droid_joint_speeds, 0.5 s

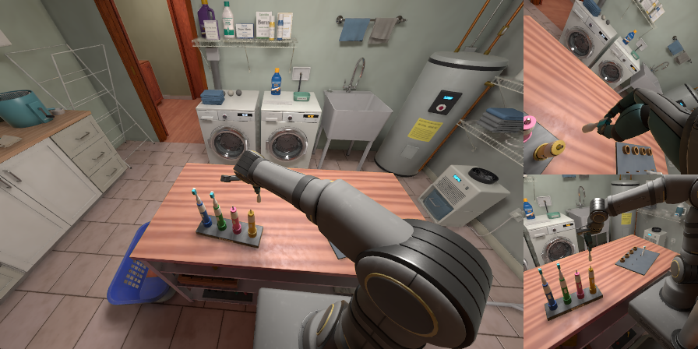R joints 36 3 78 108 -39 53 69, 428 213 271, -1 -1 -100, 99 -16 -1, 4, tips 13 28 105, 14 50 105, 5 38 53. Torso joints 586. Base. Camera 21 167 724, 73 6 -68, 9 -100 0

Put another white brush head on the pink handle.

[-0.89, 0.43, -0.28, -0.34, -0.41, 0.49, 0.40, 1.00, 0.000, 0.000, 0.000, 0.000, 0.000, 0.000, 0.000, 0.000, 0.000, 0.000, 0.000, 0.000, 0.000]
